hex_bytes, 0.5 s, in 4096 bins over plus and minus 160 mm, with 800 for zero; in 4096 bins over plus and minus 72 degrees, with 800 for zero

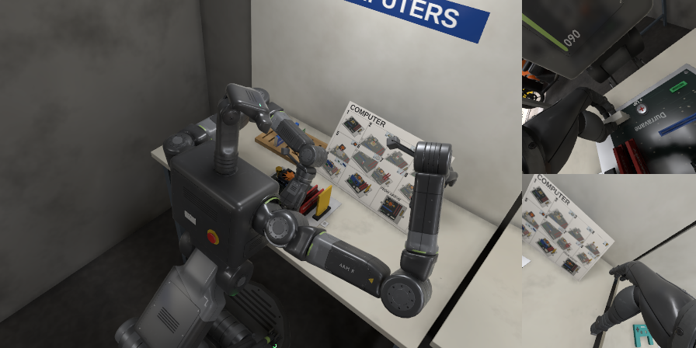R 434 776 746, 0 100 0, 69 0 73, 96, tips 15 -12 123, 21 106 124, 4 106 125, -13 107 122, -28 104 102. L 100 1055 918, 6 100 5, 68 -8 73, 7, tips 15 -37 124, 25 -59 125, 7 -59 125, -10 -43 56, -22 -42 51. Base. Camera 1110, 0 69 72, 100 -1 0

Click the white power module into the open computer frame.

7FF7F97FE8008008000008008008008008008008008008008008008008008008008037FE869800800800FFF7FC80680C7FD8127ED80980D7F4800800800800800800800800800
